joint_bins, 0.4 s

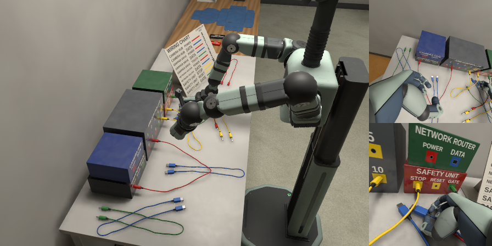R joints 102 -4 -5 91 -5 39 51, 594 -173 809, 33 48 -82, 83 -56 0, 2, tips 15 29 91, 16 52 92, 5 37 56, -8 34 50. L joints 168 40 -8 98 5 -53 31, 478 315 1151, -11 -84 -52, -64 -35 69, 14, tips 14 -21 90, 14 -58 91, 5 -36 62, -8 -33 55. Torso joints 763. Base. Camera 292 1127 1867, 17 -74 -65, -98 -21 -1

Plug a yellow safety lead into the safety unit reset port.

135 132 114 145 108 137 119 1 128 128 128 128 128 128 128 128 126 128 128 126 128 128 128 128 128 128 128 44 128 128 128 128 128 128 128 128 128 128 128 128 128 128 128 128
